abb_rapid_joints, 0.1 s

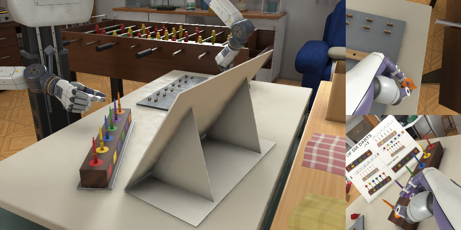R joints -11 30 -45 119 -51 -29 147, 411 -16 105, 44 85 -28, 89 -46 0, 7, tips 15 31 124, 15 63 126, 7 43 74, -10 40 66, -22 39 59. L joints 81 76 -122 69 -84 79 62, 303 665 54, -20 60 -77, 54 73 43, 0, tips 15 -37 124, 17 -53 126, 6 -44 65, -10 -42 58, -22 -41 53. Torso joints 726. Base. Camera 1279 -425 448, -72 57 -40, 62 78 0
T_ROB_R: MoveAbsJ [-10.9,30.4,-45.1,119.1,-51.4,-29.2,147.4], vmax, fine, tool0;
T_ROB_R: g_MoveTo 7.4;
T_ROB_R: Set_thumb [15.5,30.7,124.3];
T_ROB_R: Set_index [15.4,63.1,125.7];
T_ROB_R: Set_middle [6.5,43.0,73.9];
T_ROB_R: Set_ring [-10.2,39.9,65.7];
T_ROB_R: Set_little [-21.7,39.5,59.4];
T_ROB_L: MoveAbsJ [80.6,76.0,-121.9,69.3,-83.5,79.1,62.4], vmax, fine, tool0;
T_ROB_L: g_MoveTo 0.0;
T_ROB_L: Set_thumb [15.5,-36.8,124.1];
T_ROB_L: Set_index [17.4,-53.2,125.6];
T_ROB_L: Set_middle [6.3,-44.4,65.3];
T_ROB_L: Set_ring [-10.1,-41.8,57.9];
T_ROB_L: Set_little [-21.6,-41.1,52.7];
Set_torso [726.3];
Set_base [0.0,0.0,0.0];

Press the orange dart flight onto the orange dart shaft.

T_ROB_R: g_MoveTo 7.8;
T_ROB_R: Set_thumb [15.5,30.8,124.3];
T_ROB_R: Set_index [15.8,62.7,125.8];
T_ROB_R: Set_middle [6.5,43.1,74.0];
T_ROB_R: Set_ring [-10.2,39.9,65.5];
T_ROB_R: Set_little [-21.5,39.2,59.5];
T_ROB_L: MoveAbsJ [82.7,78.2,-120.2,78.7,-85.3,80.5,65.0], vmax, fine, tool0;
T_ROB_L: Set_thumb [17.3,-48.3,120.5];
T_ROB_L: Set_index [19.0,-42.5,121.5];
T_ROB_L: Set_middle [6.3,-44.8,64.2];
T_ROB_L: Set_ring [-10.6,-42.3,56.9];
T_ROB_L: Set_little [-21.4,-41.5,51.8];
